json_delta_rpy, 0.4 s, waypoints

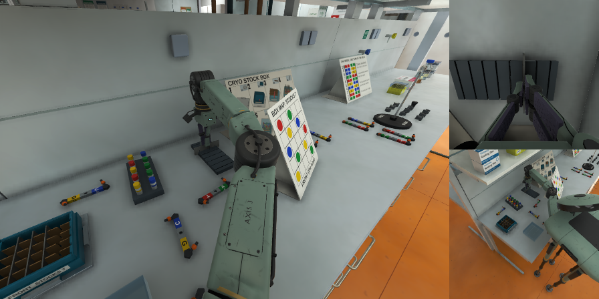R 856 -188 48, -1 0 -100, 97 23 -1, 1. Base. Camera 238 -32 453, 76 -29 -57, -36 -93 0

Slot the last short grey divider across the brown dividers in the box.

{"arm": {"position": {"x": 26.4, "y": 6.9, "z": 0.3}, "rotation": {"roll": 0.0, "pitch": -0.7, "yaw": -0.1}, "grip": 0.00}, "base": {"forward": -0.2, "left": 0.3, "turn_left": 0.0}}
